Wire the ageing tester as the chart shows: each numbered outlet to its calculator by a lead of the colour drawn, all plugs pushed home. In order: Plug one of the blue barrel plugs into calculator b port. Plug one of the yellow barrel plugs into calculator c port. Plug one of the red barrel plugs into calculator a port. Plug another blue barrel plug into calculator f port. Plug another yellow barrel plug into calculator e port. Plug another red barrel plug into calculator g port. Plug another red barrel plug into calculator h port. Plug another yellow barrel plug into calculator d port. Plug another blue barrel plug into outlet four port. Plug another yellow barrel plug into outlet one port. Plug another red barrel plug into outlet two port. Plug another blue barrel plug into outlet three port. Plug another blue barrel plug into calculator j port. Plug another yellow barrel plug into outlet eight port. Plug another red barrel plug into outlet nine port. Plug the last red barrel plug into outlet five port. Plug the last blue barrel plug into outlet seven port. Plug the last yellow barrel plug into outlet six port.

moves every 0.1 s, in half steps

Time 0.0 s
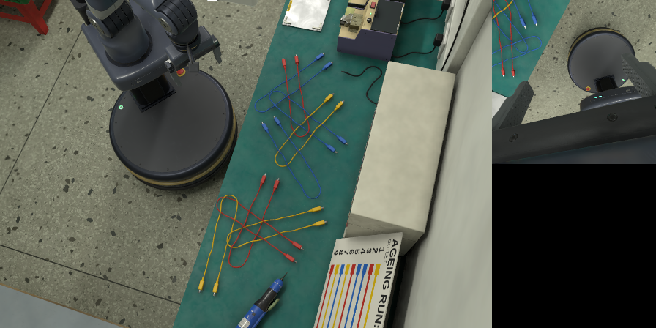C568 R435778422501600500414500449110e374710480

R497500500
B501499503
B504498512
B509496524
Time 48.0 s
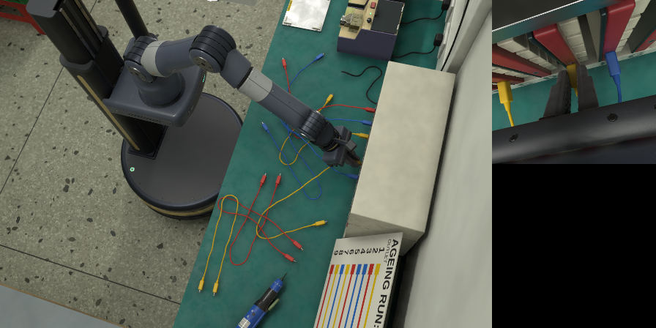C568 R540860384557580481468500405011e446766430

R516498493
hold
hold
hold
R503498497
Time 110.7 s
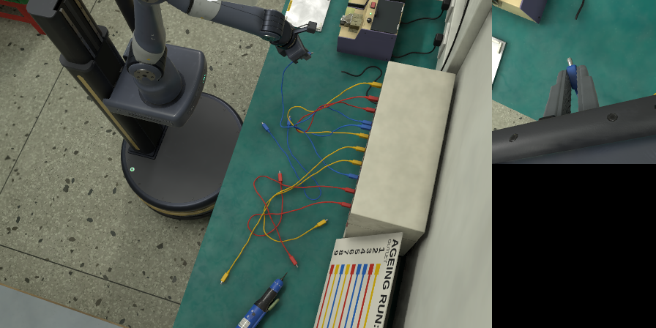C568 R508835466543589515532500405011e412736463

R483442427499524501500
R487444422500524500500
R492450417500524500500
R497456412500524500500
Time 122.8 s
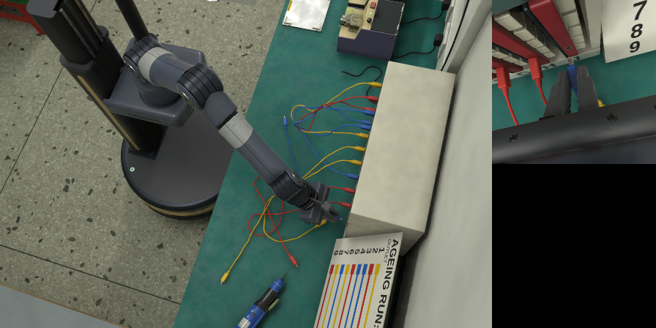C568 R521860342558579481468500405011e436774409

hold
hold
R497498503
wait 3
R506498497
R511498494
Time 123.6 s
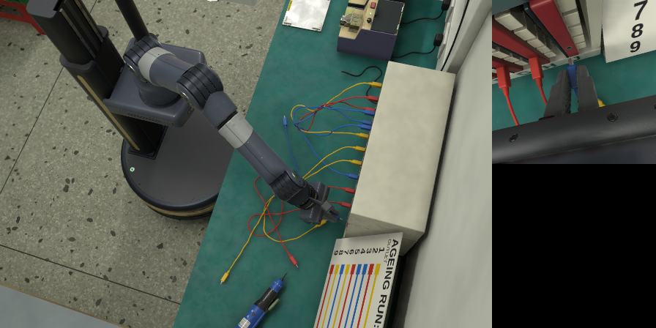C568 R521860342558579481468500405011e436775409

R514498494
R514496494
R516498493
R516498496
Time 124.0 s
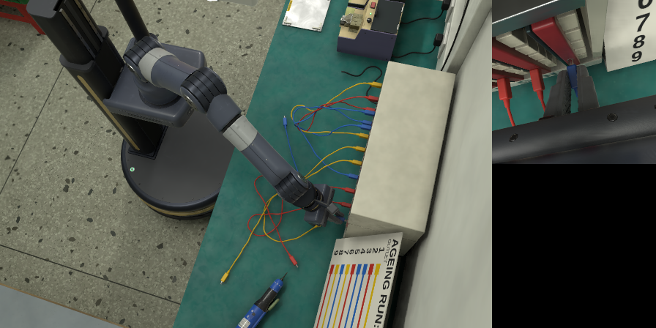C568 R524860340558580481468500405011e438778408

R517498494
R520498494
R516498496
hold
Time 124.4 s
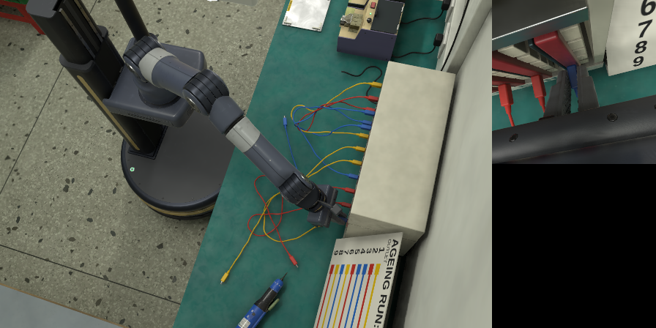C568 R526860340557580481468500405011e439780407

hold
R504498499
R499498501
R497498503
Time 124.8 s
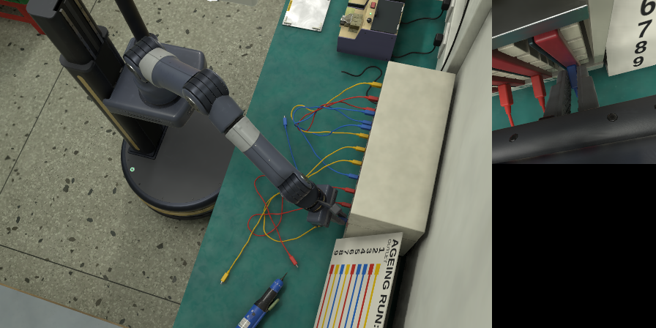C568 R526860340558579481468500405011e439779408

hold
hold
R499498501500500500514
R499498501500500500513
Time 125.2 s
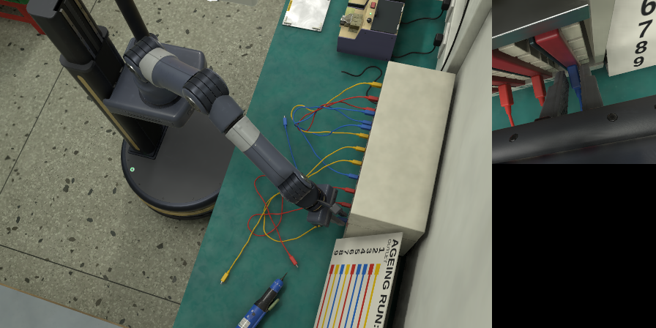C568 R526860340558579480468500405017e439779408

hold
hold
hold
hold
R483480506
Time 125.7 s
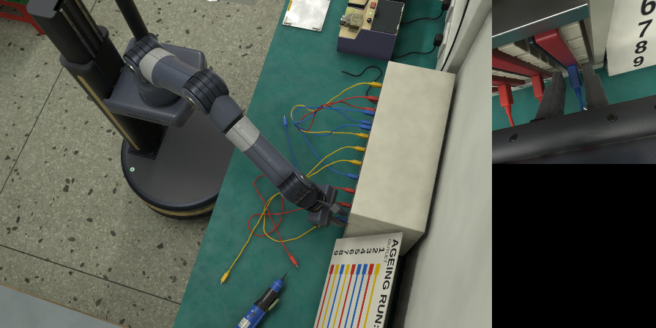C568 R526860340558579481468500405024e439779408

R470466510500496500500
R463468509500490500500
R463486509501484501500
R458496506503474503500
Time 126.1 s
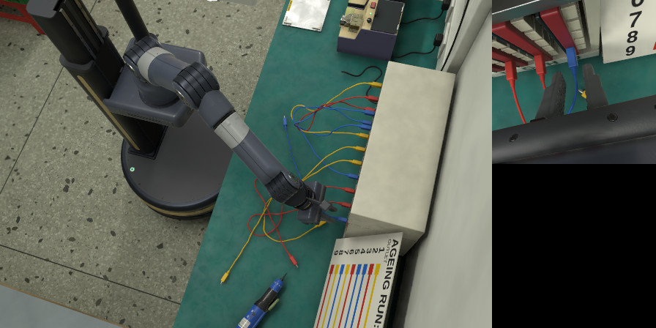C568 R518855342559580486477500403024e434772409

R449502503501468501500
R453508502500466500500
R463512503500468500500
R479520502501472499500
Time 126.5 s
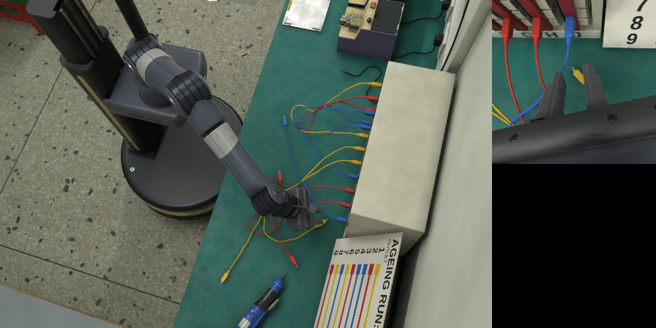C568 R509857342560580501502500400024e429773404

R490528501500474497500
R497536503500478497500
R499538504500482497500
R499522501
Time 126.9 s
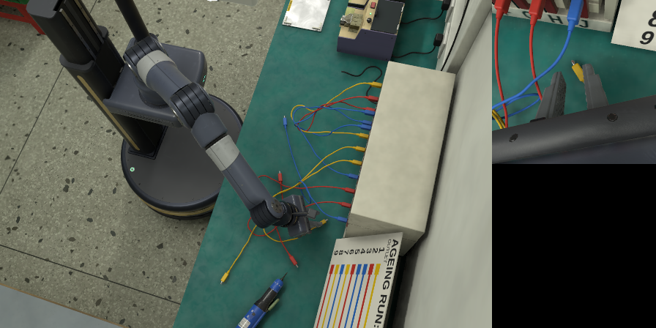C568 R508865342560579511517500401024e430780399

hold
R499498501
R499500501500500500500
R501502501500498500500
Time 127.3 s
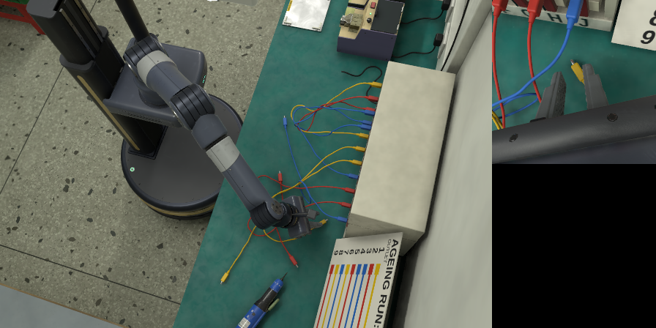C568 R508865342561579511517500402024e430781399

R507514501500492500500
R514530503500488500500
R514538503500490500500
R507534501
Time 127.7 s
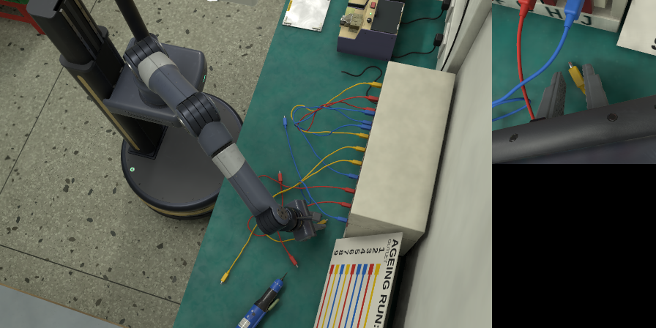C568 R511872342559579515524500403024e432788396

R501526501501498499500
R499520501
R500510500
hold
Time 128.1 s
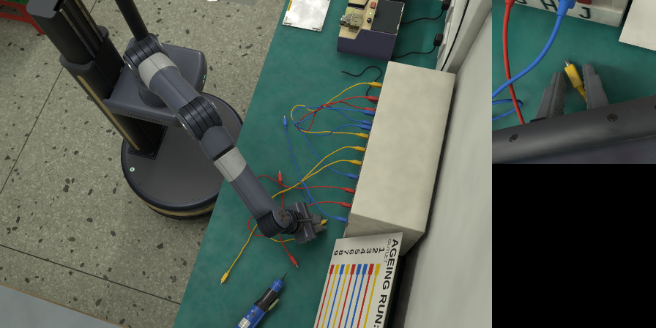C568 R511876342560579516525501403024e433792395

hold
R499498501500500500476
hold
hold
hold
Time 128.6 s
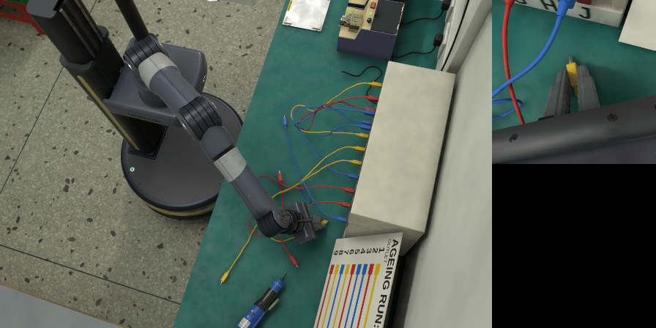C568 R511876342560579516525501403011e433792395

hold
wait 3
R500480503
R500464503
R483460497497504500500
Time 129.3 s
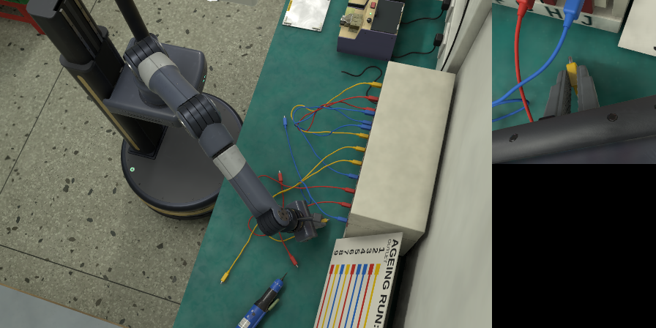C568 R511871342560579516525500403011e433790396

R463466492500508500500
R445466490500510500500
R439462493500514500500
R448446499500516500500
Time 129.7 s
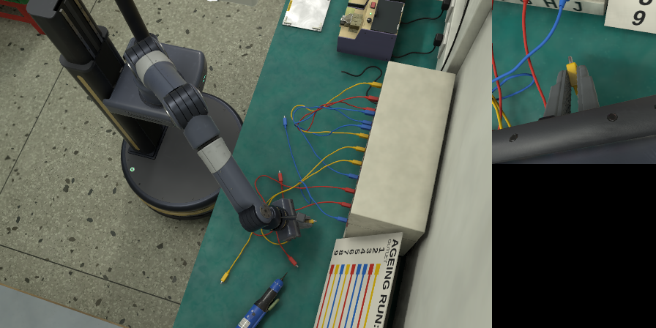C568 R500863340561578509515500401011e426779398

R462434507500516500500
R476420516499516501500
R486410523500518503500
R496408530501520501500
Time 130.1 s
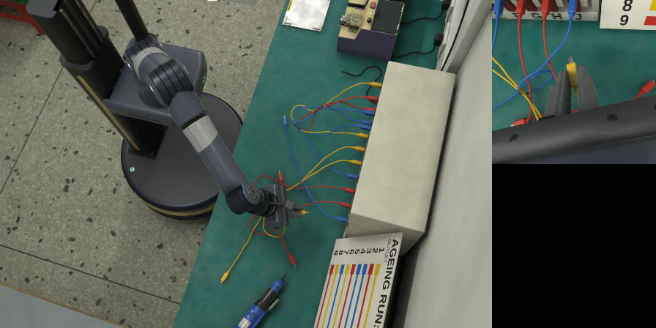C568 R495848343561579502503500400011e420763406

R503410534500520500500
R512412537500518500500
R520416539500518500500
R533426538500516500500
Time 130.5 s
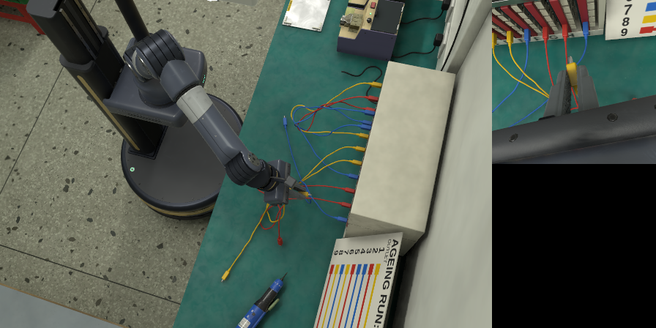C568 R499827352561579492487500401011e417751419

R543436536500512500500
R547452529
R545464522500504497500
R541482507500508497500
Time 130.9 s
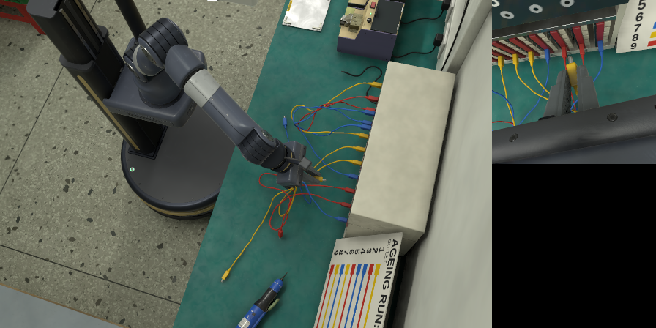C568 R509817358561578489481500402011e419748425

R541498495500510500500
R549510484500516500500
R556514480500518500500
R551516483499514501500
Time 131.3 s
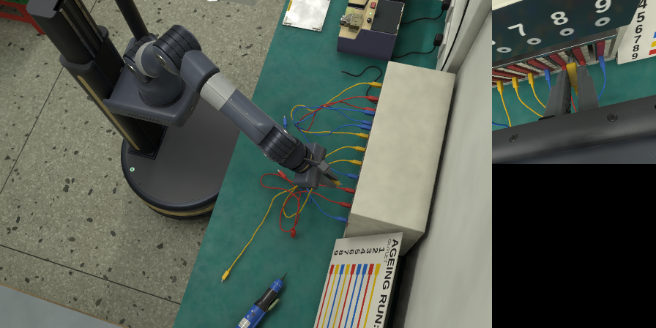C568 R520820354559579482470501405011e426754423

R540512486
R520504491499502499500
hold
hold
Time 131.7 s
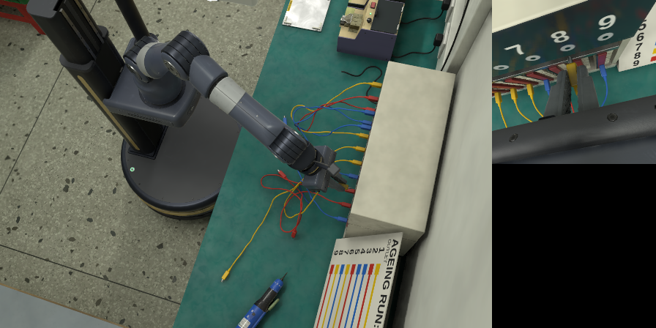C568 R524821353558579481468500405011e430758421

R499498501
R500498500
R504498499
R511498497
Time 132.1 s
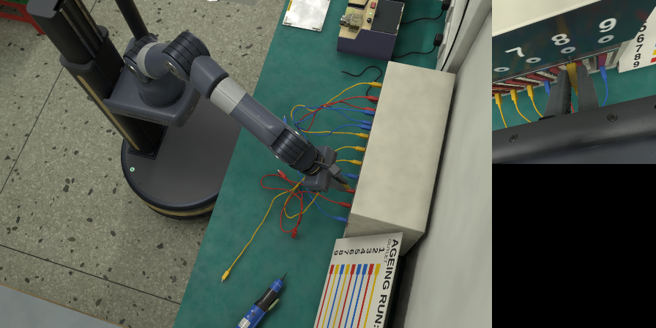C568 R525821352558579481469500405011e431758421

R514498497
R513498496
R513498496
R516498496
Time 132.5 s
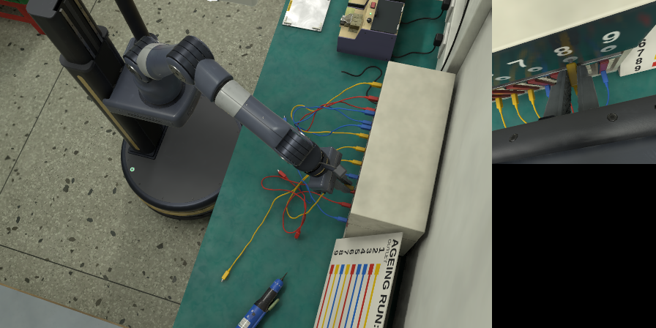C568 R528821351558579481468500405011e433761420

R517498494
R520500494
R516498496
hold
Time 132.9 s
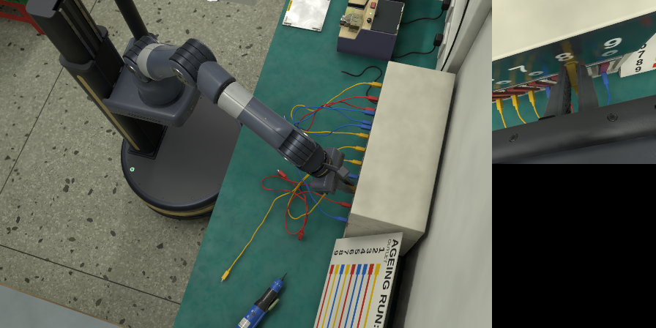C568 R529821351557580481469500405011e434763419

hold
hold
hold
hold
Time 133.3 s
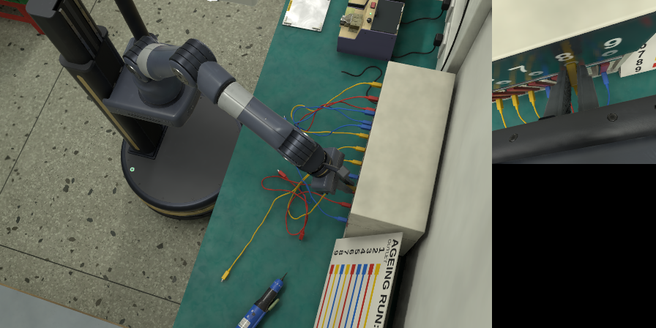C568 R529821351557580481469500405011e434763419

R504500499
R497500503
R496500501
R497498503
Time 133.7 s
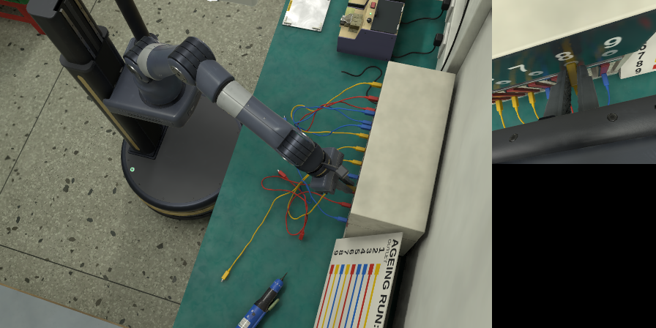C568 R529821351559579480468500405011e434761420

R497498503
hold
R497498503500500500514
R497498503500500500513
hold
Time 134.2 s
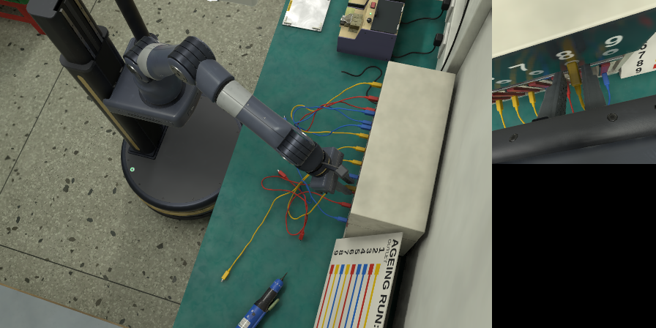C568 R529821351558579480468500405024e433761420

R497498500
hold
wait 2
R486482506500502500500
R472466512501504501500
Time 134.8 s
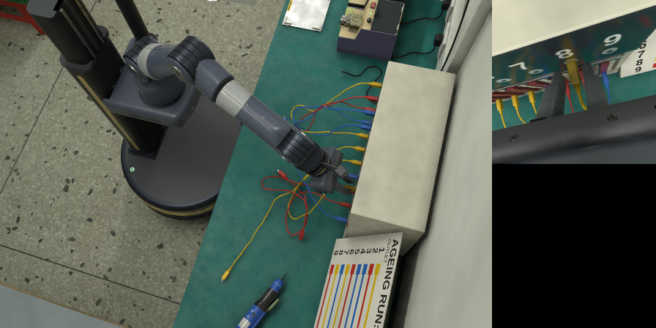C568 R528821351558579480468500405024e432760420

R468466516503508506500
R472480520504512510500
R472490526507520513500
R465492533510528518500
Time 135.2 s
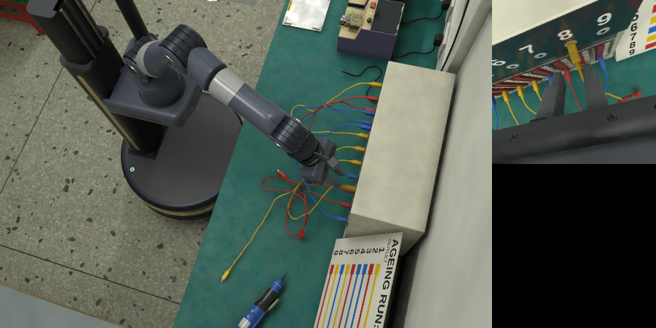C568 R521815356551583478458501409024e429755425

R462494538513534521500
R459498544514540523500
R459498547517542523500
R461498543517542520500
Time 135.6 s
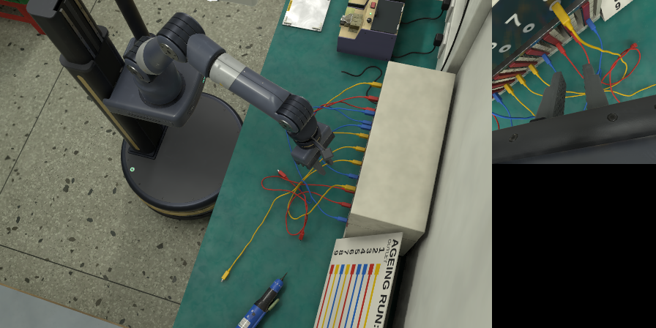C568 R514815364533591475437502422024e429751431

R468498536513536515500
R476498527510526513500
R486500514506514508500
R494500503
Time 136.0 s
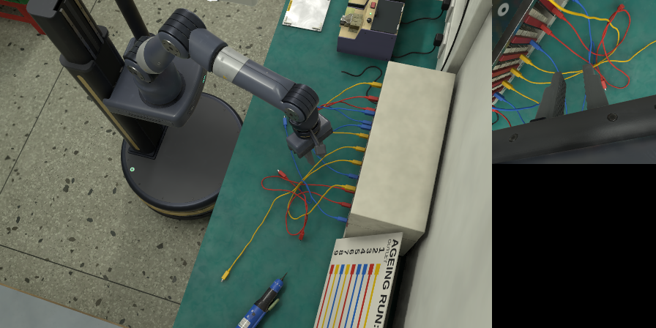C568 R508815371516596478420500440024e430751433

hold
hold
hold
B500494500
B500483500
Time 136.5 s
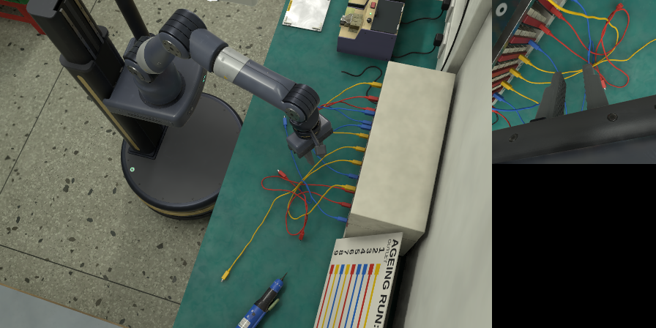C568 R508815370516596478420499440024e430751432

B501470500
B501459500
B501450500
B501444500
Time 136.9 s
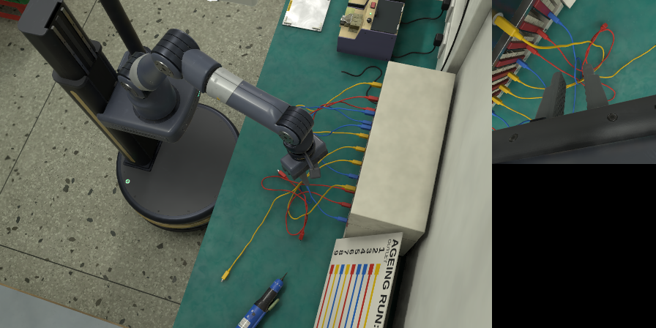C568 R502815354516596478420499440024e425751416

B502438499
B502437499
B501437500
B501440500
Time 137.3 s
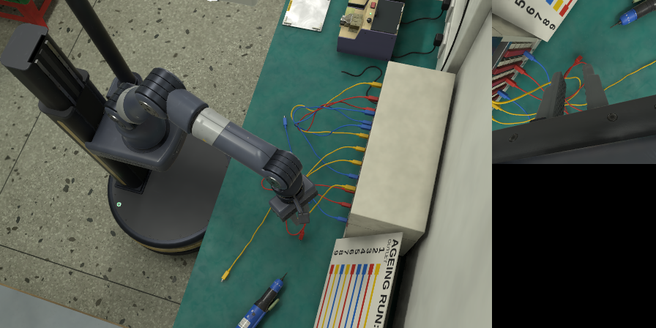C568 R494815327516596478420500440024e417751389

B501445499
B501452499
B501462500
B501473500
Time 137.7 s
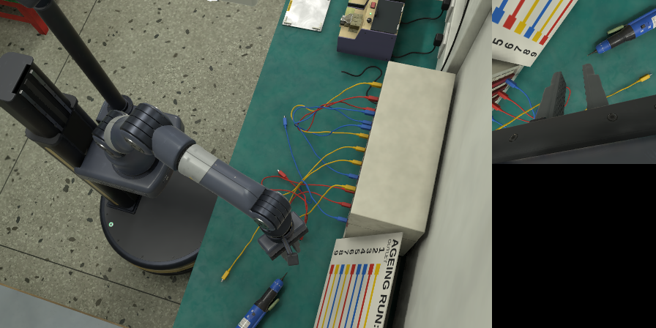C568 R488815306516596479420500440024e411751369

B500484500
hold
hold
hold
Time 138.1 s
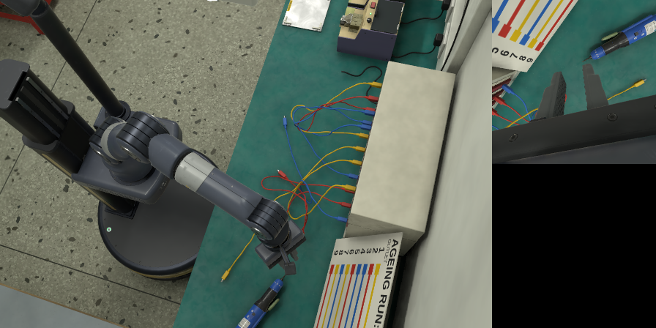C568 R487815303516596478420500440024e409751365

hold
hold
hold
R500520511509514503500
R500544523517528506500
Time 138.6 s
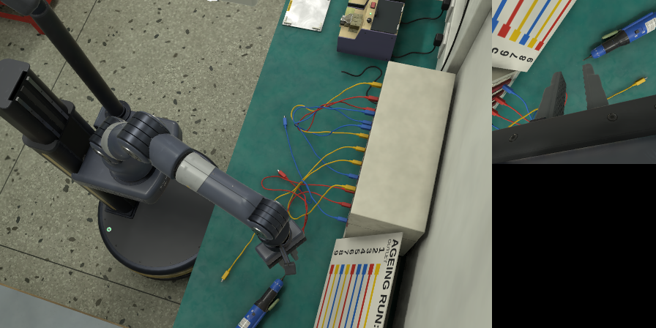C568 R487816304514597480417500444024e410752365

R503562528523538508500
R503568534528544508500
R503574537530546507500
R503574534531548505500
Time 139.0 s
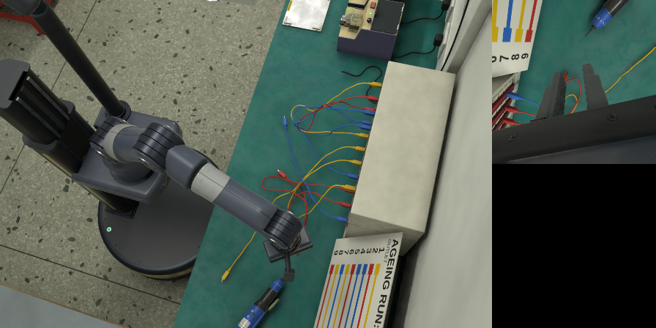C568 R488831311504600497404504473024e417759361

R503572534531548503500
R506570534530546501500
R504570535531546500500
R504568532533546498500
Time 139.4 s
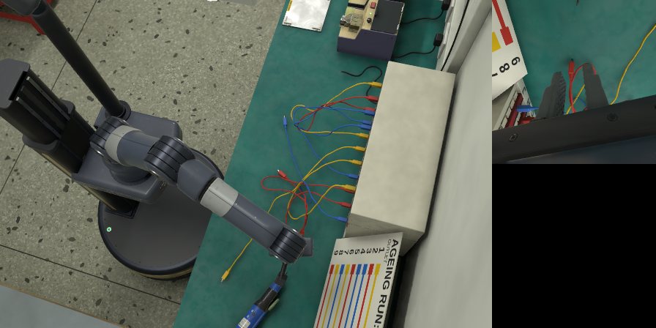C568 R489848318506598520401504510024e421767355

R506566531531546497500
R509564531530544496500
R507556524524534496500
R503542517516524496500
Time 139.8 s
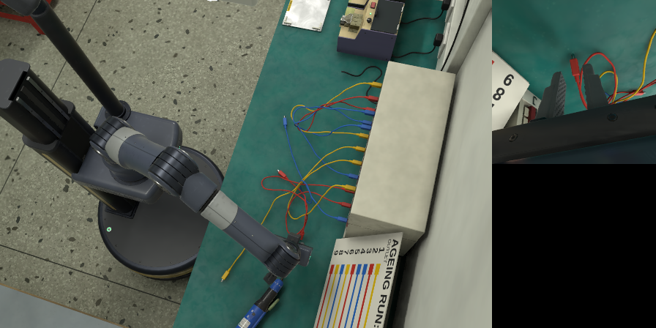C568 R491862324517591537409500541024e422772351

R500524508508512497500
hold
hold
hold
hold
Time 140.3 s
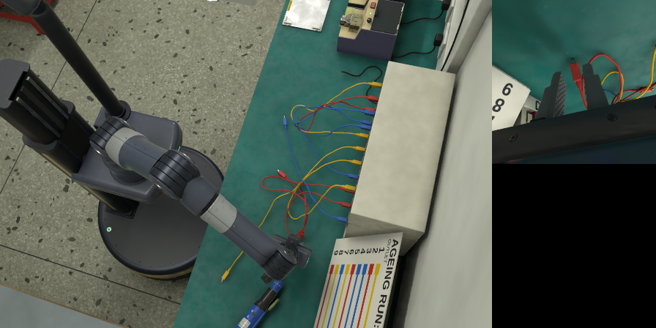C568 R491865325520590540411500545024e422773350

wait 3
R503516508496500501494
R509532517492500503500
R513534524493500501500
R513524527
